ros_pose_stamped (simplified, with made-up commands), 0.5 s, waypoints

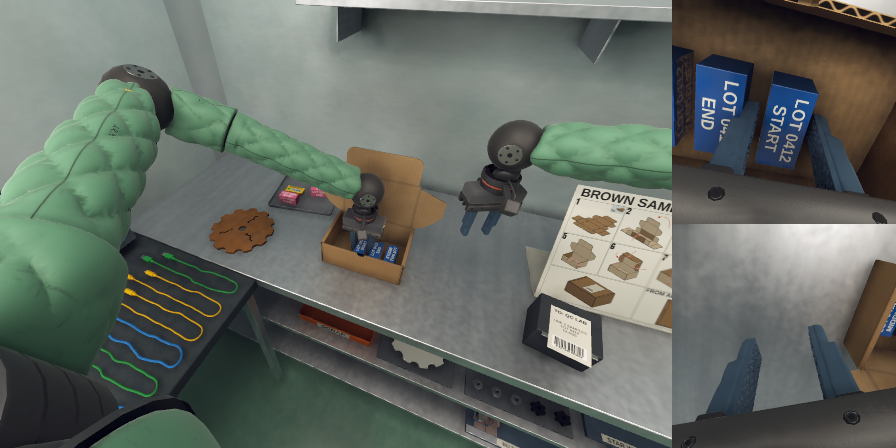R 683 -126 205, 0 0 -100, -38 93 0, 40. L 704 140 29, 0 0 -100, 5 100 0, 40. Base. Camera 143 27 656, 69 24 -69, 33 -95 0
right_pose: {position: {x: 0.6833, y: -0.1260, z: 0.2048}, orientation: {x: 0.191, y: -0.982, z: 0.000, w: 0.000}}
right_gripper: {position: 0.0397}
left_pose: {position: {x: 0.7039, y: 0.1404, z: 0.0286}, orientation: {x: 0.023, y: 1.000, z: 0.001, w: 0.001}}
left_gripper: {position: 0.0401}
base: {forward: 0.0000, left: 0.0000, turn_left: 0.000}

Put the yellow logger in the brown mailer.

right_pose: {position: {x: 0.6831, y: -0.1263, z: 0.2049}, orientation: {x: 0.191, y: -0.982, z: 0.000, w: 0.000}}
left_pose: {position: {x: 0.7033, y: 0.1492, z: 0.1183}, orientation: {x: 0.010, y: 1.000, z: 0.001, w: 0.001}}
